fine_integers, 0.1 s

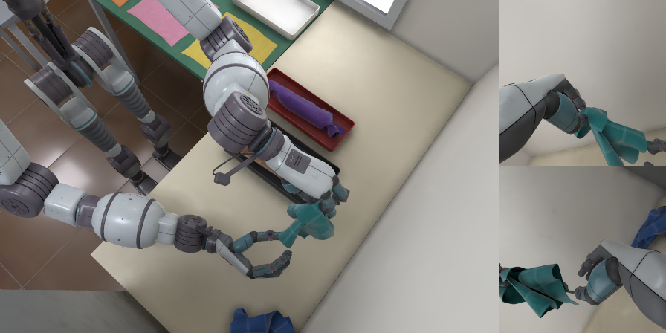R 778 -29 158, 53 83 17, 85 -53 0, 26, tips 21 35 153, 30 81 155, 6 81 155. L 789 66 346, 43 9 -90, -88 -20 -44, 0, tips 22 -49 152, 29 -69 154, 6 -70 153. Base. Camera 784 -166 1047, -21 27 -94, 78 63 0
77784,-2902,15814,-14521,-7949,-17155,2611,2121,3476,15332,2995,8107,15473,572,8148,15465,78859,6606,34577,-21627,17195,-4009,15,2160,-4877,15156,2937,-6909,15380,600,-6956,15313,0,0,0

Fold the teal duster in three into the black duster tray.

78560,-1236,16313,-14535,-7947,-17164,2599,2167,3492,15275,2991,8100,15474,550,8123,15485,78861,6612,34564,-21630,17200,-4013,0,2300,-6263,14655,2910,-5901,14986,637,-6621,15181,2,7,0
